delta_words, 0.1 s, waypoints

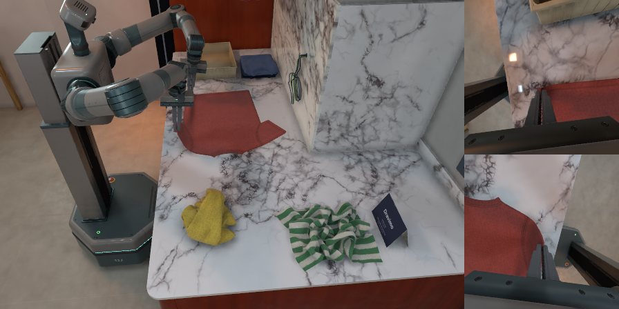R -237 874 1163, -11 99 -1, -98 -11 -15, 4. L -220 923 1530, -18 98 -3, 97 19 15, 4. Base. Camera 959, 0 66 75, 100 1 0

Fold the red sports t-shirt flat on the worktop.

R right 43 up 28 away 6 tipaway 0 close 4 L right 13 up 10 away 2 tipnear 1 tipleft 6 close 4 B500500500
